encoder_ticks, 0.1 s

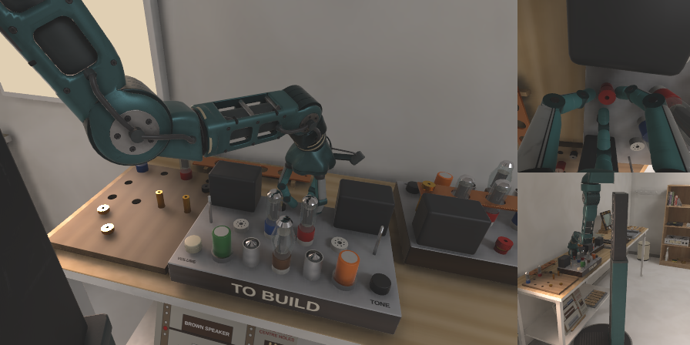R joints 70 17 74 16 -53 154, 260 -425 87, 0 -1 -100, -65 76 -1, 33, tips 0 -23 152, 24 14 153, -20 12 152. Torso joints 835. Base. Camera -251 -203 497, 83 -19 -52, -21 -98 2
2844,2236,2885,2234,1449,3799,33,0,-23,152,24,14,153,-20,12,152,835,0,0,2048

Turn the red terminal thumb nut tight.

2856,2222,2903,2243,1439,3788,30,0,-22,152,19,11,152,-20,12,153,835,0,0,2048
